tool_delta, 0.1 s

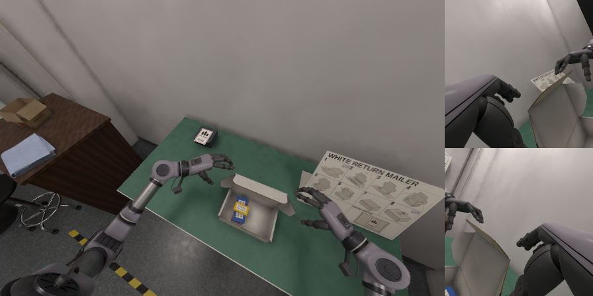R 287 561 138, -47 73 49, -19 -62 76, 96, tips 15 -12 123, 25 101 126, 5 106 125, -16 105 122, -39 99 105. L -6 562 269, 67 74 -2, -69 62 -37, 96, tips 15 12 123, 26 -104 125, 5 -106 125, -16 -106 121, -40 -102 103. Base. Camera 1649, 0 81 58, 100 0 0

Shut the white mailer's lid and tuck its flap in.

Rt500500500i500504499m500500500r499502500l499503499 Lt500500500i500499500m500500500r500500500l500500500 B500500500
